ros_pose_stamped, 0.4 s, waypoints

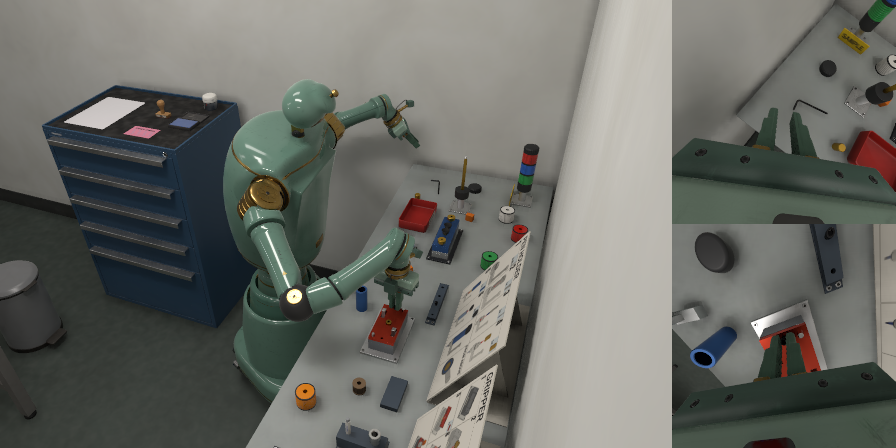R 496 -254 71, -1 1 -100, 99 -17 -1, 8. L 340 528 150, 59 27 -76, 42 -91 1, 19. Base. Camera 789 -1327 1157, -32 74 -59, 93 37 -4
right_pose: {position: {x: 0.4963, y: -0.2535, z: 0.0711}, orientation: {x: -0.764, y: -0.645, z: 0.000, w: 0.004}}
right_gripper: {position: 0.0083}
left_pose: {position: {x: 0.3405, y: 0.5280, z: 0.1504}, orientation: {x: -0.916, y: -0.203, z: -0.339, w: 0.070}}
left_gripper: {position: 0.0187}
base: {forward: 0.0000, left: 0.0000, turn_left: 0.000}

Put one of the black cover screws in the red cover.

right_pose: {position: {x: 0.4959, y: -0.2544, z: 0.0644}, orientation: {x: -0.800, y: -0.600, z: 0.000, w: 0.004}}
right_gripper: {position: 0.0000}
left_pose: {position: {x: 0.3407, y: 0.5279, z: 0.1504}, orientation: {x: -0.916, y: -0.203, z: -0.339, w: 0.070}}
base: {forward: 0.0001, left: 0.0002, turn_left: 0.000}
